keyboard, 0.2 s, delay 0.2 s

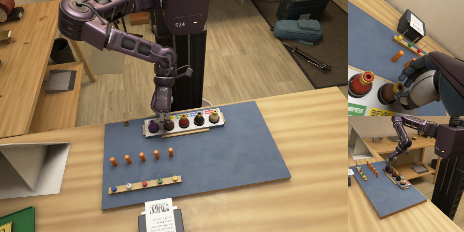R -59 619 448, 0 100 -2, -17 -2 -98, 16, tips 12 26 105, 21 55 105, 5 53 105, -9 35 47, -18 35 43. Base. Camera 719, -5 81 59, 100 6 0

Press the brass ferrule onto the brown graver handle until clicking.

> z3 ring 0 -1 2 little 0 -2 3
